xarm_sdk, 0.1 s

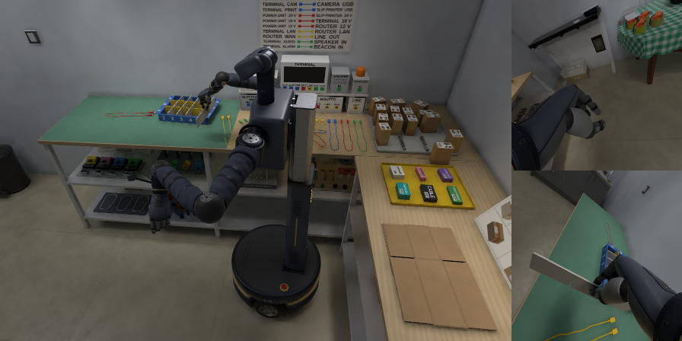R 472 -360 193, 6 -3 -100, 99 -15 6, 0, tips 15 41 125, 16 54 126, 6 45 63, -10 43 56, -22 41 51. L 378 497 154, 22 12 -97, 42 -91 -2, 4, tips 15 -33 125, 16 -60 125, 6 -44 74, -10 -40 66, -21 -39 60. Base. Camera -204 1233 1091, 19 -76 -62, -97 -22 -3
right.set_servo_cartesian([472.3, -359.7, 193.0, 176.3, 1.0, 81.5])
right.set_gripper_position(0)
right.move_thumb(15.1, 40.6, 124.7)
right.move_index(16.2, 53.8, 126.1)
right.move_middle(6.4, 44.9, 63.0)
right.move_ring(-9.9, 43.0, 56.0)
right.move_little(-21.6, 41.4, 51.2)
left.set_servo_cartesian([378.5, 497.2, 154.1, -178.8, -14.6, 24.8])
left.set_gripper_position(33)
left.move_thumb(15.1, -33.4, 124.7)
left.move_index(15.5, -60.2, 125.3)
left.move_middle(6.4, -44.0, 73.7)
left.move_ring(-10.0, -40.4, 66.0)
left.move_little(-21.4, -38.6, 59.8)
base.move(0.0, 0.0, 0.0)

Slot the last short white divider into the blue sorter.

right.set_servo_cartesian([472.2, -360.6, 193.9, 176.2, 0.9, 81.5])
right.move_thumb(16.5, 49.6, 121.1)
right.move_index(17.9, 44.0, 122.6)
right.move_middle(6.4, 44.4, 63.0)
right.move_ring(-10.2, 42.5, 56.1)
right.move_little(-20.9, 40.5, 52.0)
left.set_servo_cartesian([378.4, 496.6, 154.7, -178.7, -14.6, 24.8])
left.set_gripper_position(31)
left.move_thumb(15.0, -33.6, 124.7)
left.move_index(15.3, -60.6, 125.2)
left.move_middle(6.3, -44.2, 73.6)
left.move_little(-21.0, -39.1, 59.5)
base.move(0.0, 0.0, 1.9)
